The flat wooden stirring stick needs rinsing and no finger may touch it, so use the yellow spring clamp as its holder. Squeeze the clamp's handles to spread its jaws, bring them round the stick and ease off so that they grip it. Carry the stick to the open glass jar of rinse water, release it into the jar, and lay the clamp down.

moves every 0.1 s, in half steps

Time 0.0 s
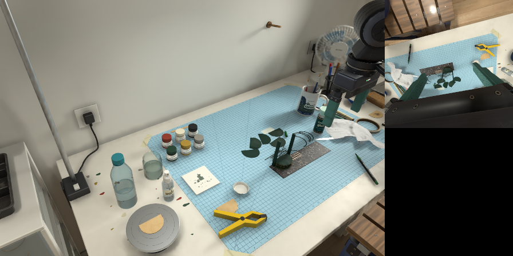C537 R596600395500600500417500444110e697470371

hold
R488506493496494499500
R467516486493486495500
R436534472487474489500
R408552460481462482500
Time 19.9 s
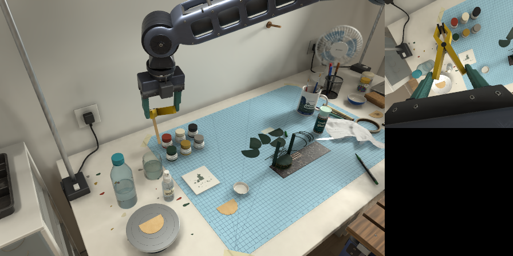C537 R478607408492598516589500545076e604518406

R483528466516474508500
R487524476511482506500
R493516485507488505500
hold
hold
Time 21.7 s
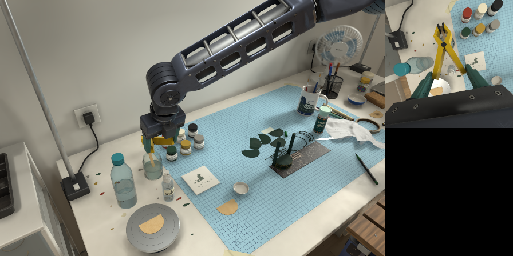C537 R477629401485596522583500556076e599523402

R505558491
R505542493
R504526495
hold
hold
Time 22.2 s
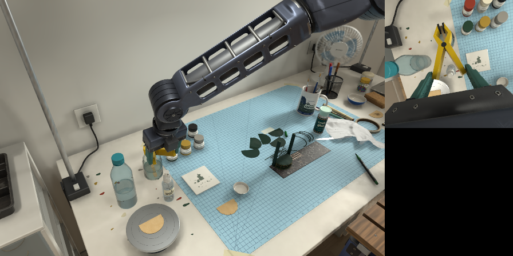C537 R478639399485596522583500556076e597525402

hold
hold
R500500500500500500490
hold
hold
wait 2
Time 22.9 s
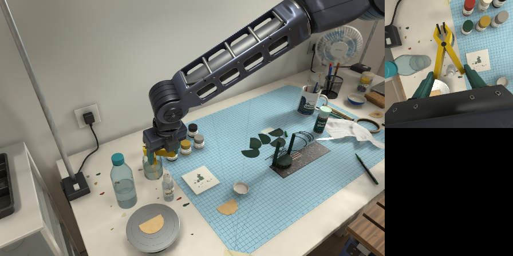C537 R478640399485597522583500556071e597526402

hold
R505490498502500501500
R517478494504500501500
R544472484507500505500e536448473
R581478472510500508500
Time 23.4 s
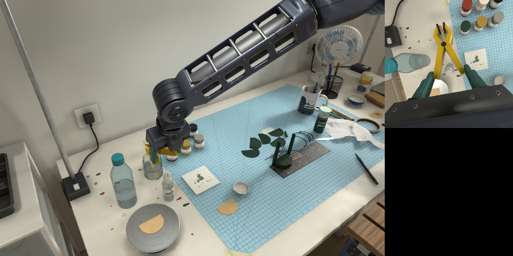C537 R481638398485596523583500556071e599522401

R614498468514500509500
R637520470517500511500
R647540484521502512500
R647554499520502514500
R642566519520500514500
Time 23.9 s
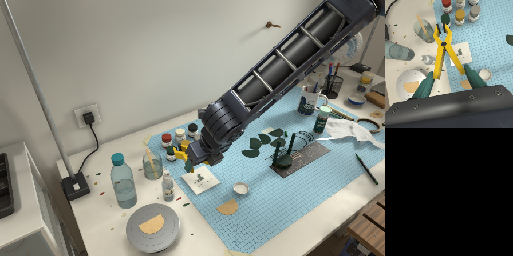C537 R505642394477591534583500556071e612506388

R637576540520500514500
R625582559521500512500
R615584577521500512500
R602588589521500512500
R588588597519500513500
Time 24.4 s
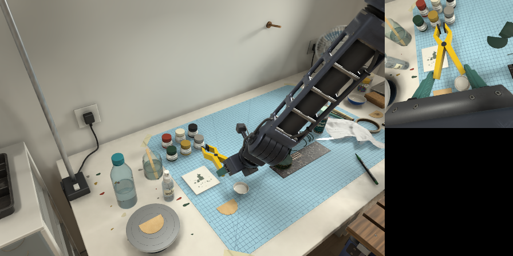C537 R530658405469583546583500556071e614503374

R573584597517500511500
R557576589514500509500
R541568575510500508500
R528556557508500507500
R519546541
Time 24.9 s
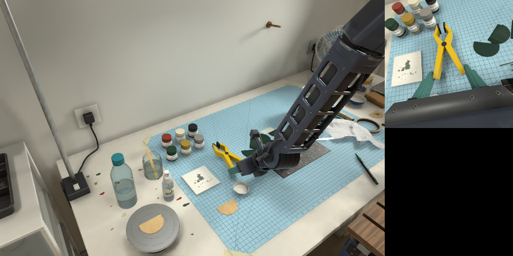C537 R541674423464576554583500556071e605511377

R511538528
R506528517
R504518508502500501500
hold
hold
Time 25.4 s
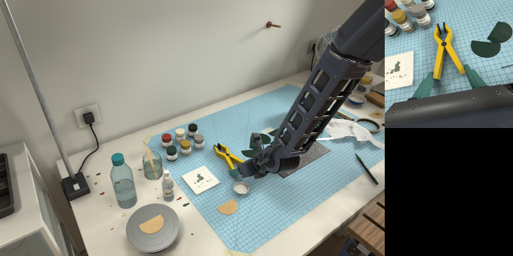C537 R542678426463575555583500556071e601515381

hold
R500498500500500500534
hold
hold
hold
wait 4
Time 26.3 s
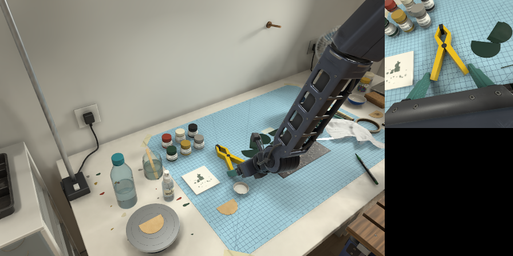C537 R542678426463575555583500556098e602515381

hold
hold
R500496500
R500478500
R500452500
R500420500
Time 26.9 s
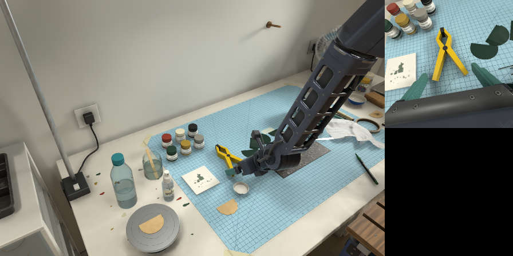C537 R542674426463575555583500556105e603513380

R500398500
R500388500
R500392500
R499412497
R500434500
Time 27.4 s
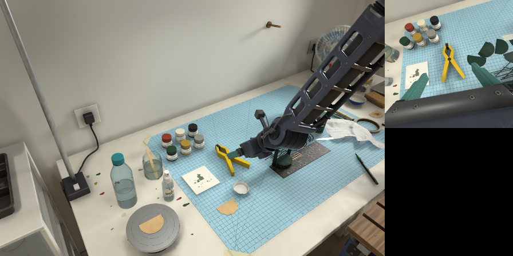C537 R542654426463575555583500556105e618500376

R500460500
hold
hold
hold
hold
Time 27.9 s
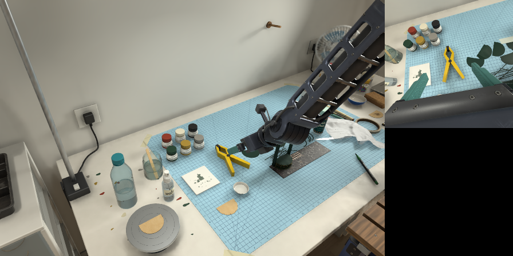C537 R542651426463575555583500556105e621497375

hold
hold
hold
hold
hold
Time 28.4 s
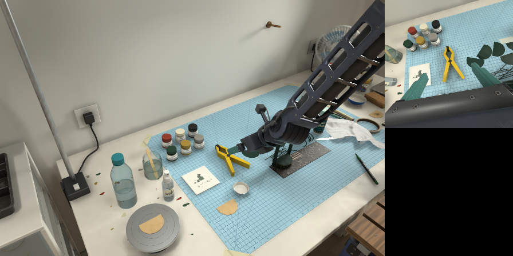C537 R542651426463575555583500556105e621497375

done
